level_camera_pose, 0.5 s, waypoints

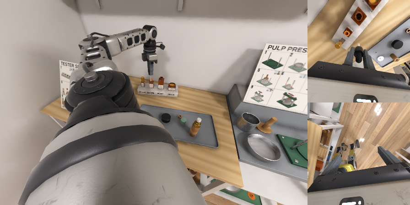R 338 152 -246, 0 100 0, 37 0 -93, 110. L -21 319 620, 0 100 0, 34 0 -94, 26. Base. Head 68 43. Camera 514, 0 69 73, 100 0 0
R585538189500600500537500407110 L495580405500600500534500406026 B500500500 E500500

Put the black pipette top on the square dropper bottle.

L496580419499600501571501430000
